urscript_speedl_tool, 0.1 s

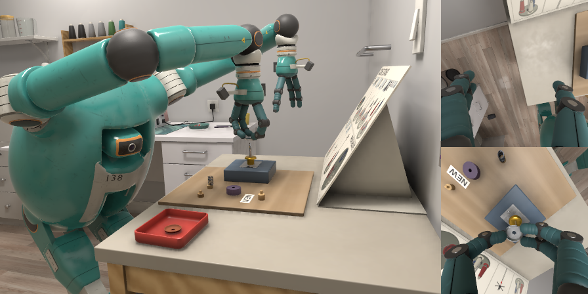R 66 161 870, 0 100 0, -51 0 86, 19, tips 0 -20 130, 12 16 131, -12 16 131. L 202 106 1122, 0 100 0, -57 0 -82, 126, tips 0 75 145, 12 -74 147, -12 -74 147. Camera 266, -1 20 98, 100 4 0

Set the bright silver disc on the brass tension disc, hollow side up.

speedl(in_tool([0.000, 0.000, 0.000, 0.00, 0.00, 0.00]), a=5) # right
rq_move(245) # right
set_thumb([0.000, 0.000, 0.000]) # right
set_index([0.000, 0.000, 0.000]) # right
set_middle([0.000, 0.000, 0.000]) # right
speedl(in_tool([0.000, 0.000, 0.000, 0.00, 0.00, 0.00]), a=5) # left
rq_move(0) # left
set_thumb([0.000, 0.000, 0.000]) # left
set_index([0.000, 0.000, 0.000]) # left
set_middle([0.000, 0.000, 0.000]) # left
